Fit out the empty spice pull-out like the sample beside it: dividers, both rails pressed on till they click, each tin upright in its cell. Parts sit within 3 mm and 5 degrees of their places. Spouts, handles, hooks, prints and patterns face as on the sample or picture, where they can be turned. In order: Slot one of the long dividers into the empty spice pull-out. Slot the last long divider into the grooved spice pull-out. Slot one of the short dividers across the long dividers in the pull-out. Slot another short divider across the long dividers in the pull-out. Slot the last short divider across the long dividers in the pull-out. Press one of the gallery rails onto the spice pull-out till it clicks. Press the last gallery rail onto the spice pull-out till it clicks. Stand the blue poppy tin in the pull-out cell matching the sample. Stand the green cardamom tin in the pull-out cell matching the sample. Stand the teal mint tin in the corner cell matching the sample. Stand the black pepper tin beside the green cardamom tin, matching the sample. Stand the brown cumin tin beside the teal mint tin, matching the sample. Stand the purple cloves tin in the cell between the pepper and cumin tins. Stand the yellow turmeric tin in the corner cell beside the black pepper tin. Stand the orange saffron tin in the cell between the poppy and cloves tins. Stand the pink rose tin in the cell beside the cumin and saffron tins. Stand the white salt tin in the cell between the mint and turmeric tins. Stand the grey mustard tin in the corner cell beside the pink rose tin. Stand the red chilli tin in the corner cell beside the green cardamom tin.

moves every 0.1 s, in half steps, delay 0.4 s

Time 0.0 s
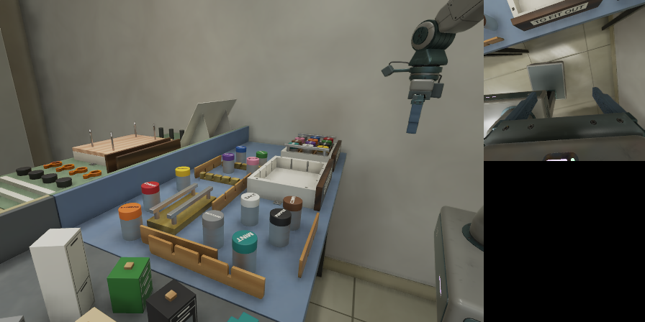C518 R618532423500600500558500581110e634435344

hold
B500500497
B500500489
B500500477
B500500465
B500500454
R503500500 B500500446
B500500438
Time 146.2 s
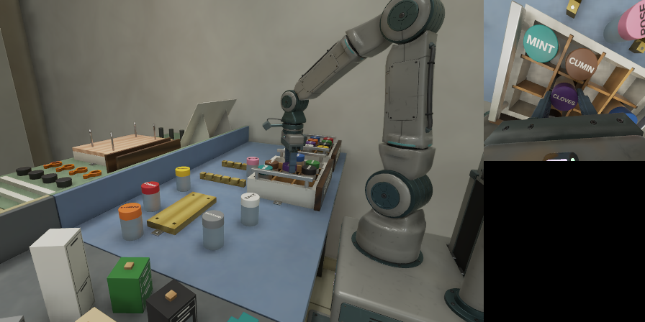C518 R543575458500600500492500600047e590469400

hold
hold
hold
hold
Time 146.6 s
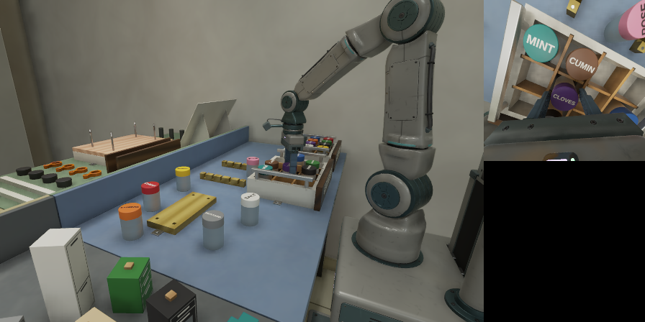C518 R543575458500600500492500600057e590469400

R500484500
R500466500
R500448500
R494438500
R471448499
R443468497
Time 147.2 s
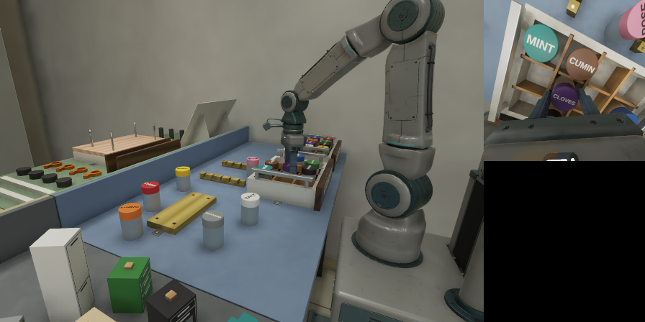C518 R543574458500600500492500600053e590469399

R417486497
R402494496
R395498495
R395500495500500500508
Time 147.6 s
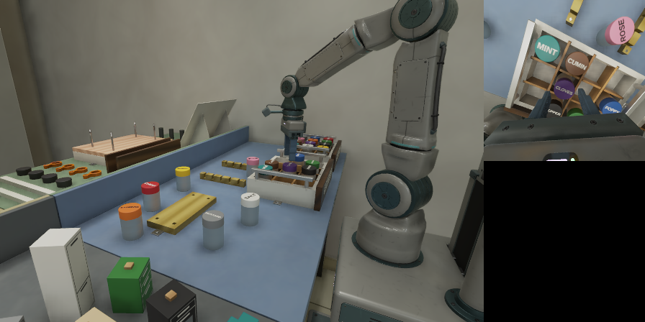C518 R541563458499600501492499600053e593468395

R395500495
R395500495499498503506e443522551
R395500495
R395500497501500502503
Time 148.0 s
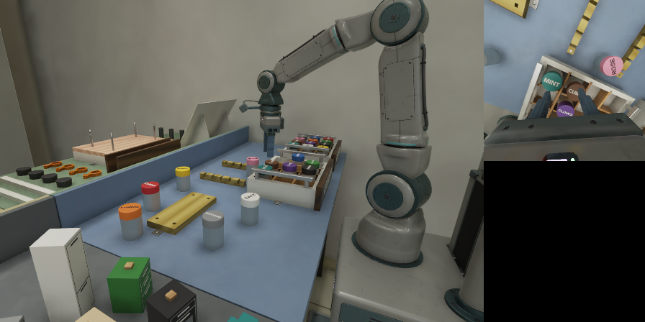C518 R521561457500600500492500600053e584470404

R395500495
R395500495
R395500497
R395500495
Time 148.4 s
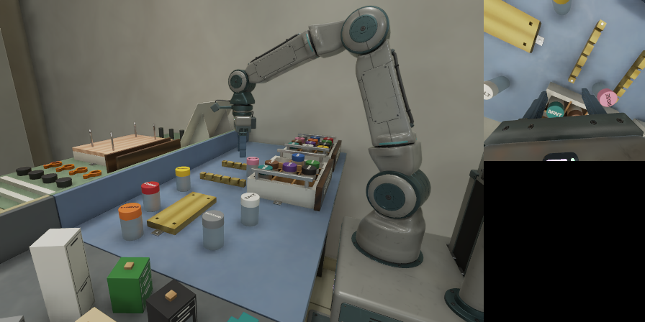C518 R498561456500600500491500600067e571474415

R397502496498498501500
R400506497
R417516497
R440526496
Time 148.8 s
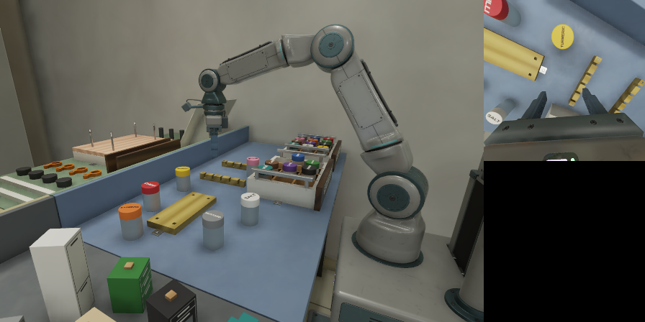C518 R475561455500600500491500600070e555483422

R470526499
R490522502501500502500
R500510500
R500502500
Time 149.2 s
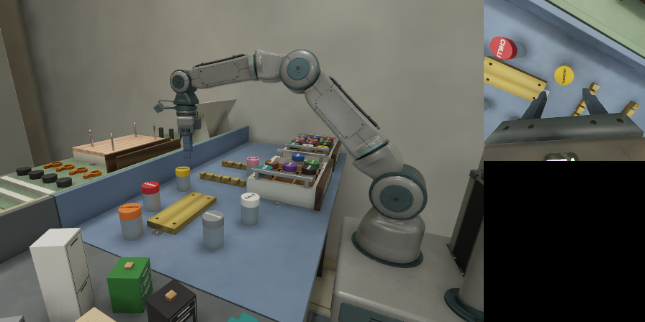C518 R454563454501600499490501600070e538497426

hold
hold
R500510500
R500526500
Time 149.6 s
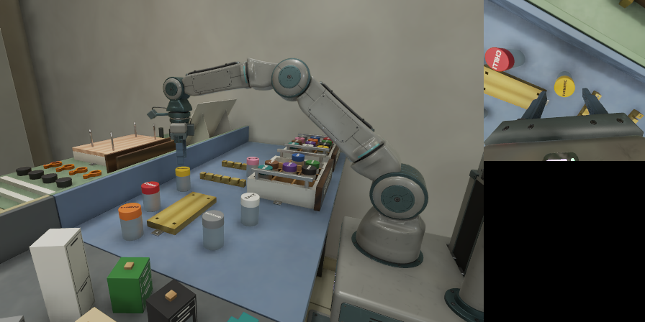C518 R450567454500600500490500600070e534500426

R500544500
R500554500
R500546500
R501530502
R503514501
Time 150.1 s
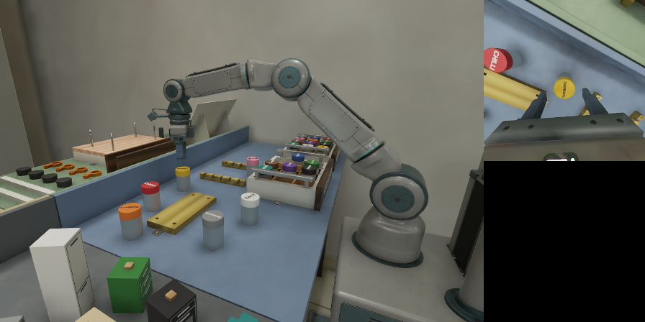C518 R450570454500600500490500600070e534501426

R500504500
hold
R500498500500500500460
R500500500500500500460
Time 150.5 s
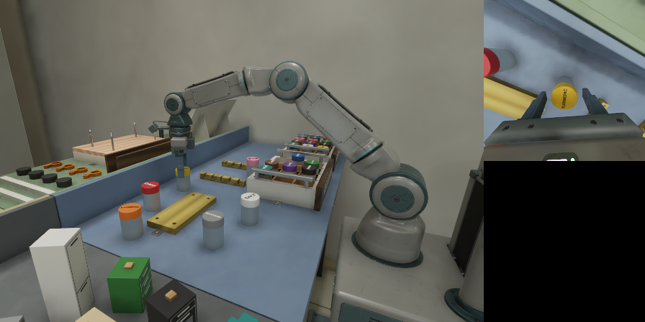C518 R450579454500600500490500600070e533502427

R500500500500500500460
R500500500500500500490
R500500500500500500490
R500500500500500500490
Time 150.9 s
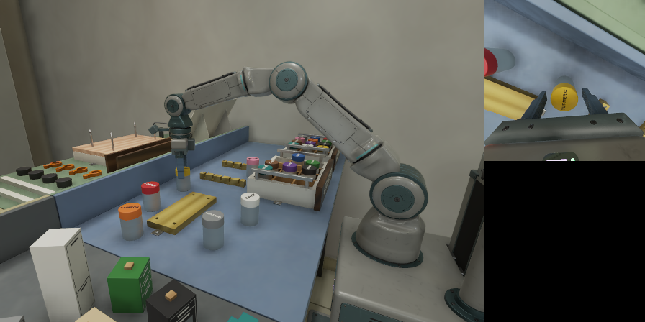C518 R450580454500600500490500600062e533502427

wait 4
R500484500
R502464499500502500500
R508444499500514500500
R516434498500528500500
R528432495500534500500
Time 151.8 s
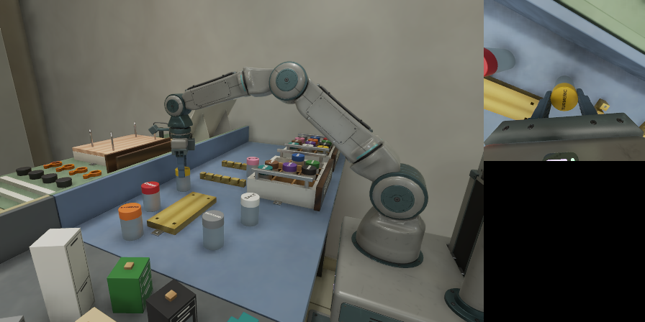C518 R450579454500600500490500600047e533502427

R540438493500536500500
R552448490500538500500
R560456489500538500500
R566464488499538498500
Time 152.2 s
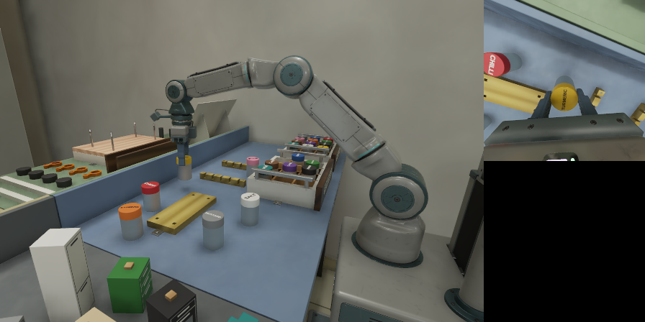C518 R453567454499600500504500600047e535499425

R568472488499538498500
R570480487499538498500
R573482488500538500500
R573486488500538500500
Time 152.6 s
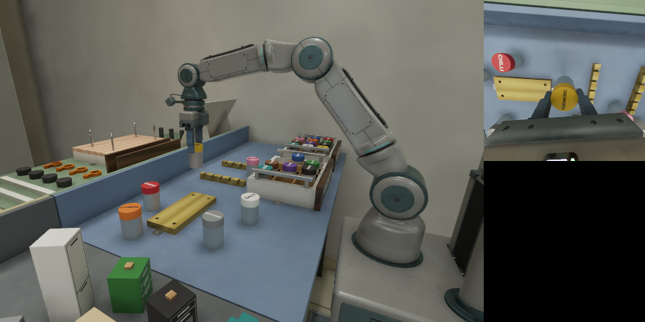C518 R464556451499600500531500595047e545489420

R572490486499538498500
R573492488499536498500
R575494487500536500500
R575496487500538500500
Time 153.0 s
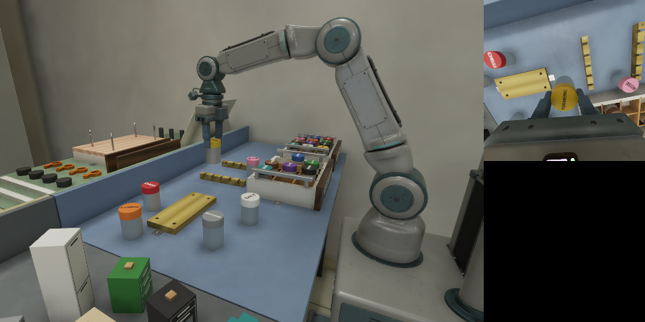C518 R479552449499600500557501582047e558479414

R574498485499538498500
R573500488499538498500
R575500487500538500500
R574500485500538500500
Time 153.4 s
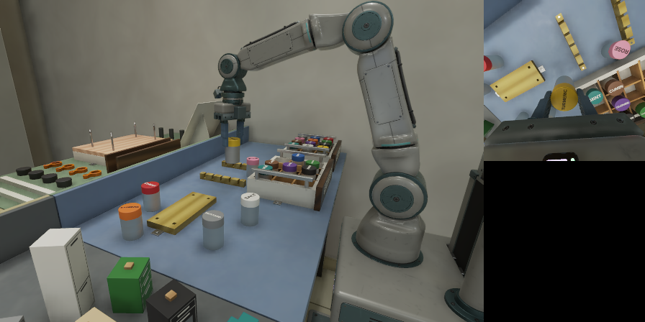C518 R495550446499600500578501563047e571473407

R574500485500536500500
R573500488499536498500
R575498487499538498500
R575500487500538500500
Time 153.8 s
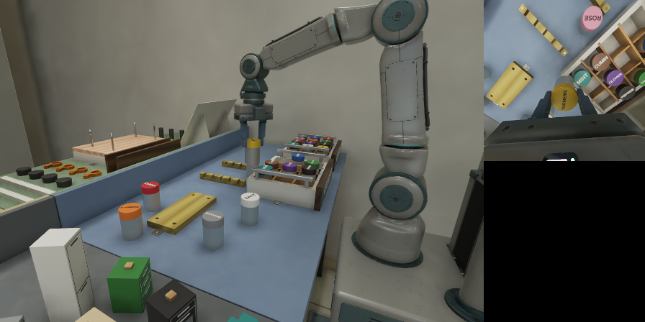C518 R511550443499600500592501538047e583469400

R575500487500538500500
R573500488500538500500
R573500488499536498500
R570502487499532498500
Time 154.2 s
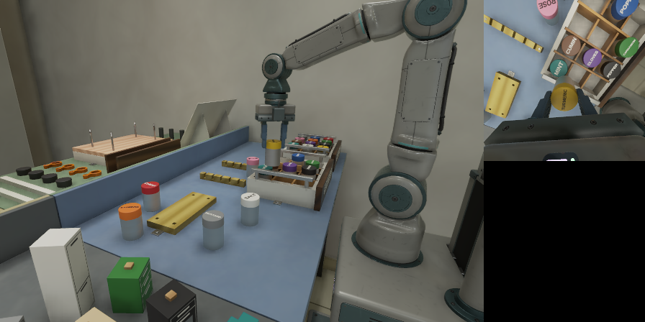C518 R527550440499600500599501511047e595468392

R562506488500528500500
R543514494500516500500
R523520497
R506514500
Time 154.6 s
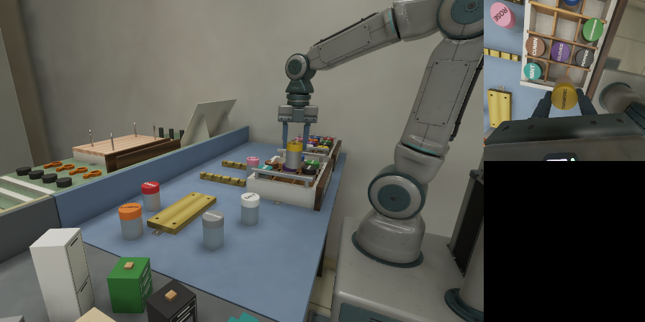C518 R543551438499600499599501484047e607469383

R502504499
hold
hold
R501512502502500499500
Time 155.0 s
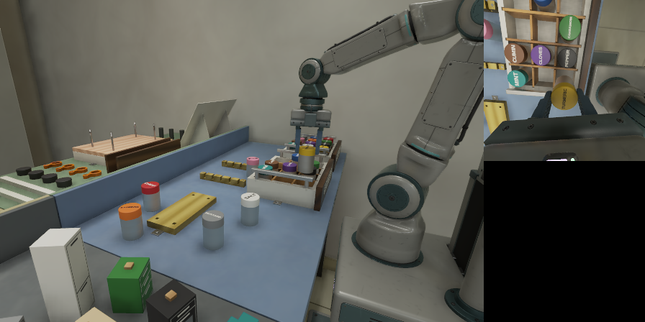C518 R551554436499600499597501474047e613470378

R501530502
R501552502
R500568500
R500570500
R500562500
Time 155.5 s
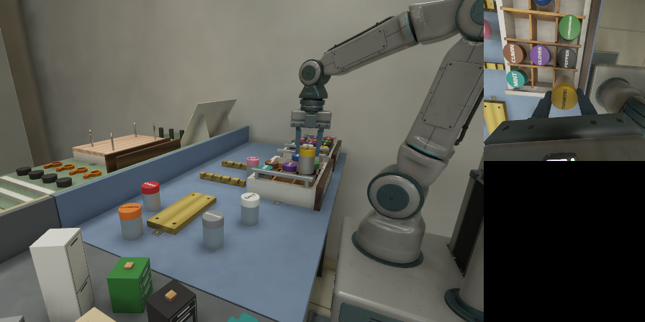C518 R551555436499600500597501474047e613470378

R500544500
R500524500
R500510500
hold
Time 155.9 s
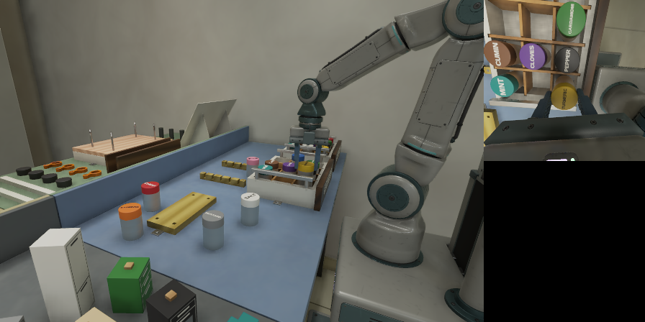C518 R551568436499600500597501474047e608469382

R500502500
hold
R500502500500500500510
R500502500500500500506
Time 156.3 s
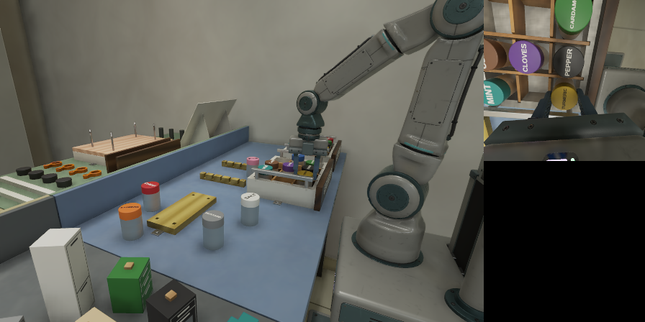C518 R551574436499600500597501474047e605469384

hold
hold
hold
hold
R500482500
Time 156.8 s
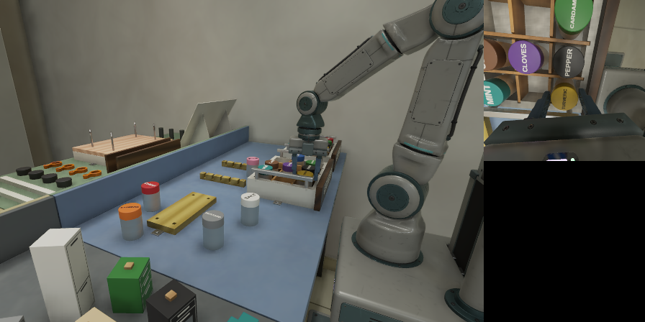C518 R551574437499600500597501474053e605469384

R499464498
R497448497
R487444494
R458456482502502499500
R429474468502504499500
R408490459500504500500
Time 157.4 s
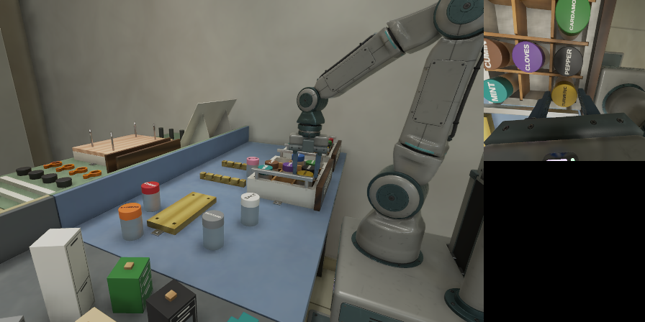C518 R551571436499600500597501474053e607469383

R400498456498504501500
R397500453498504501500
R397500453500504500504
R397500453500504500500
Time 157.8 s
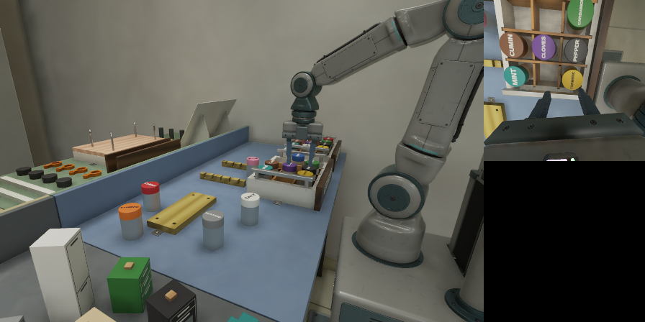C518 R542561433499600501596501473053e608469382

R398500455498506501505
R398500455499506503500
R398500455501504502505
R397500453501504502500
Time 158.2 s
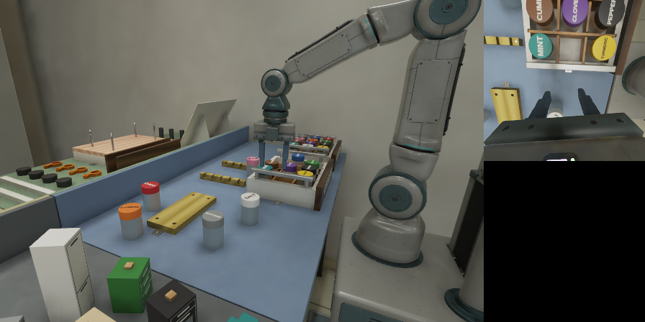C518 R521561423500600501595500470057e595468390

R398500455499504503503
R397498453498504501500
R398498455498504501500
R397500453501504502500
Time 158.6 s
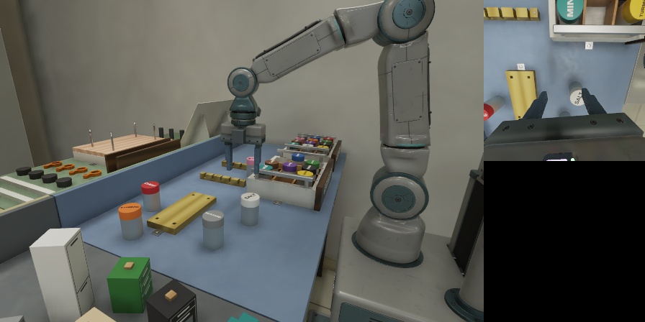C518 R499561413500600501594500466067e579470397

R400500454501504502500
R398500455498504501500
R398500455498506501500e408558496
R398500455e408566490
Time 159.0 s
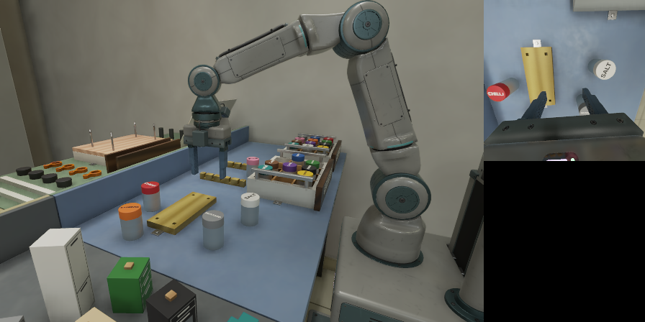C518 R476561403500600500593500463070e561476402

R400504456501504502500e410574480
R414514463501504502500
R435522472
R464524484499502503500
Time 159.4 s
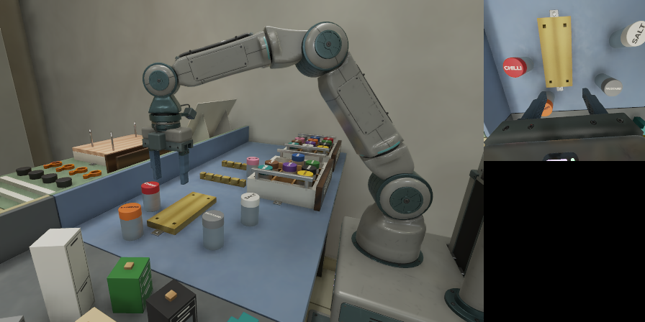C518 R454561393501600500592499460070e541487401

R487524494
hold
hold
R500500500
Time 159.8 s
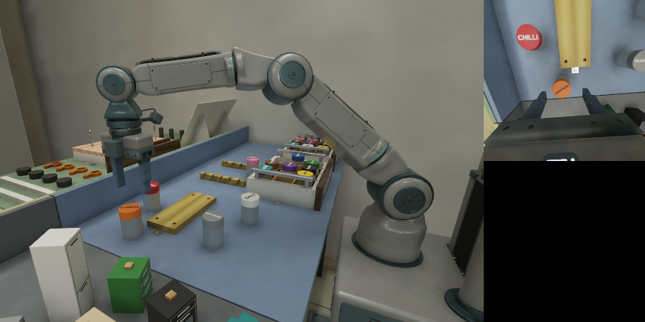C518 R436564384500600500591500458070e524502397

hold
R500502500
R500512500
R502524499
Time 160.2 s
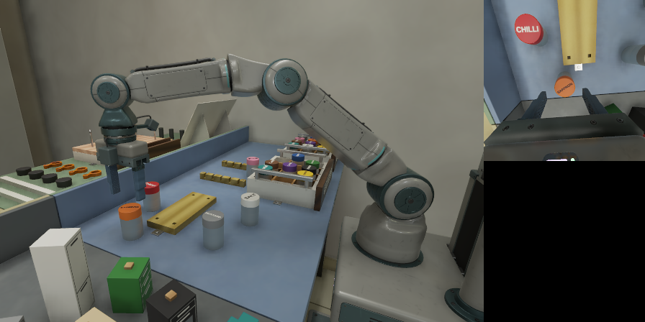C518 R435567383499600500590500457070e522504396

R502542499499500498500
R500554500
R498548501
R501530502
R502512499
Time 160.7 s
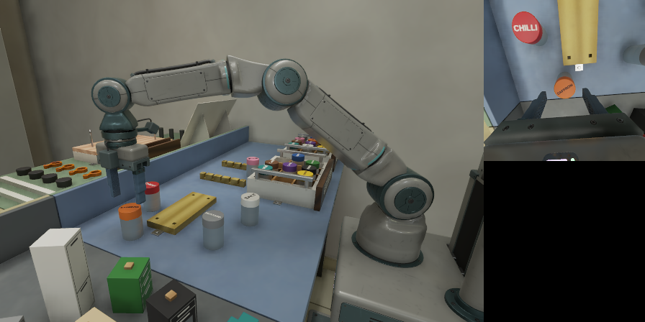C518 R435570383500600500590500457070e522504396

hold
hold
R500498500500500500460
R500500500500500500460
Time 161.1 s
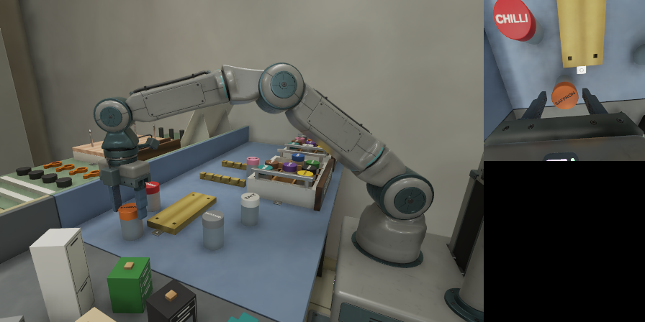C518 R435579383500600499590500457070e521506397

R500500500500500500460
R501500502500500500490
R501500502500500500490
R500500500500500500490
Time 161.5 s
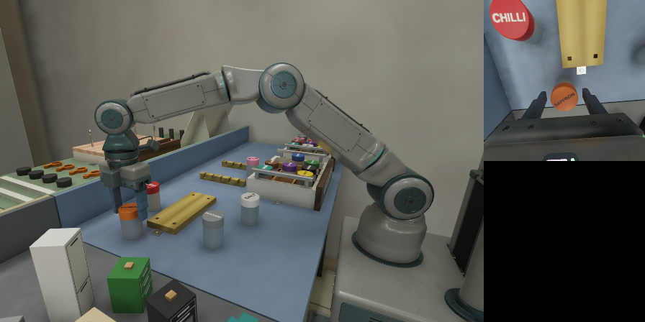C518 R435580383500600499590500457062e521506397

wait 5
R500484500
R503462503
R513432512500492500500
R526412522500484500500
R547414537500480500500
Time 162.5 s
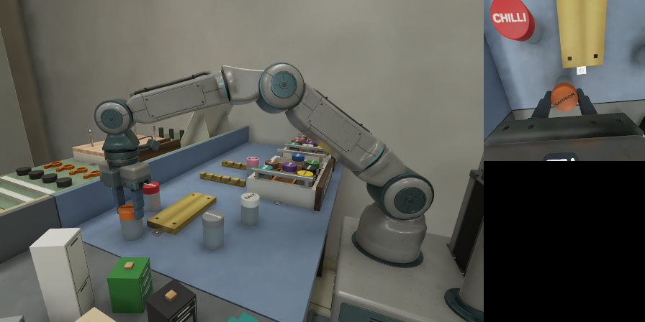C518 R435580383500600500590500457047e521506397

R565428549502478499500
R578444559502478499500
R583458562500478500500e583440536
R587472566499478498500
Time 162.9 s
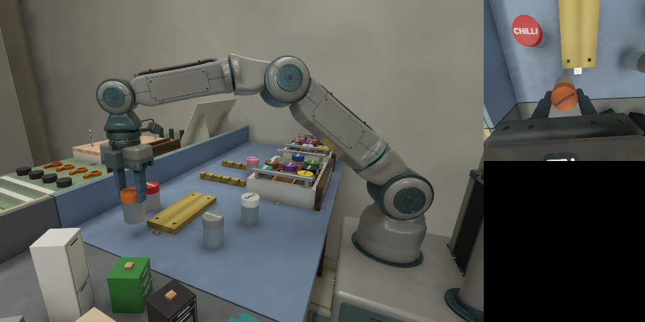C518 R437567385500600499593500463047e525501398

R588480570499476498500
R588486568500476500500
R590490567502478499500
R590494569501478497500
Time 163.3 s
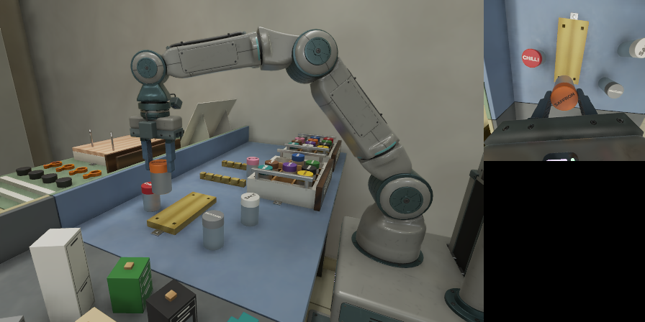C518 R453554397500600500598500478047e541487404

R588498568501478497500
R588500570499478498500
R588500568500478500500
R588500570500476500500
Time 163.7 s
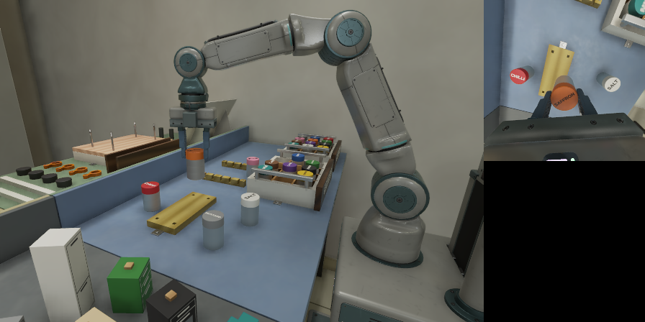C518 R472551412499600500600501495047e560477407

R588500570501476497500
R588500570501478497500
R590500567500478500500
R590498567500476500500
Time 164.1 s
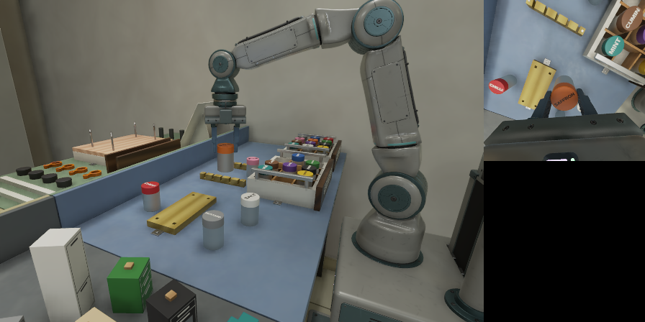C518 R491551427500600500599500512047e575472404

R588498568499476498500
R587500571499478498500
R588500570500478500500
R588500570502476499500
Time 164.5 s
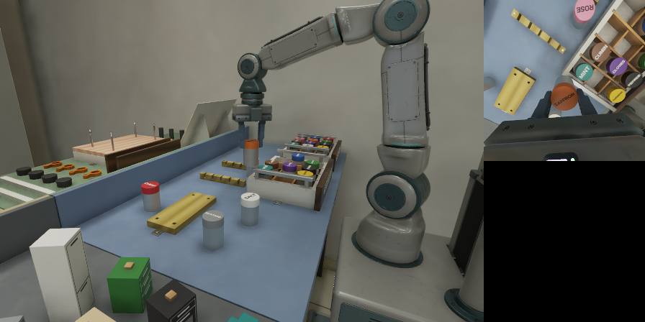C518 R511551442499600500596500529047e585469400

R587500566502478499500
R582504564500482500500
R572506557500484500500
R547514537
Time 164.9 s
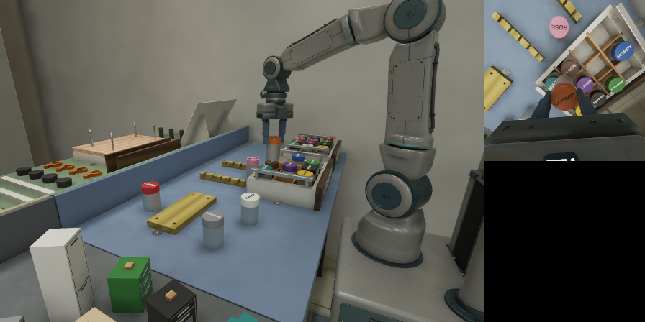C518 R530550458499600500590501544047e590468397

R522520517
hold
R500504500
hold
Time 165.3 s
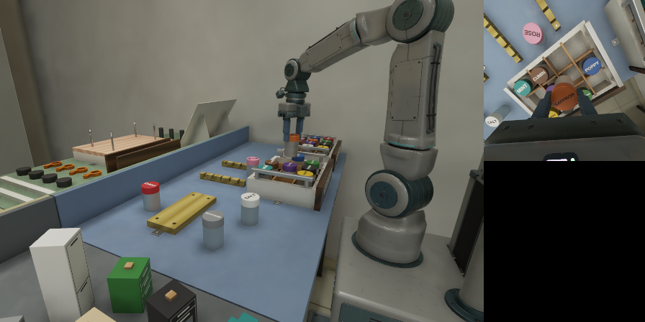C518 R547551471499600500582501557047e592468398

hold
R500514500
R500530500
R500552500
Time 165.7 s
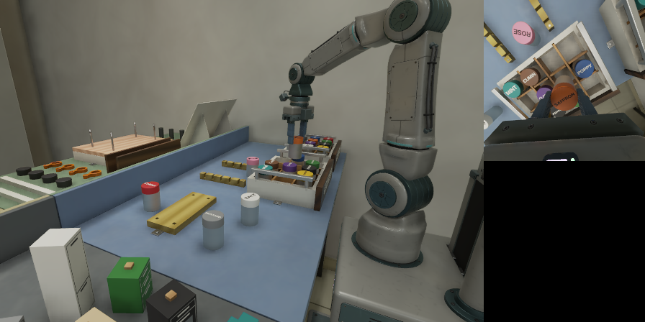C518 R550554473499600501582500558047e592469399

R500570500
R500574500
R500564500
R500544500
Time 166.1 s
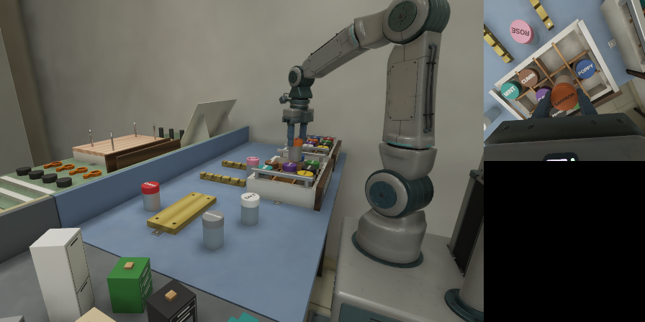C518 R550557473499600501582500558047e592469400

R500526500
R500510500
hold
hold
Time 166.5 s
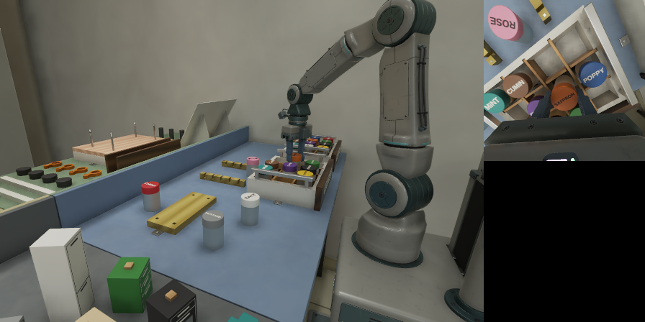C518 R550572473499600501582500558047e589470406

R500502500499500498510
R500502500499500498506
hold
hold
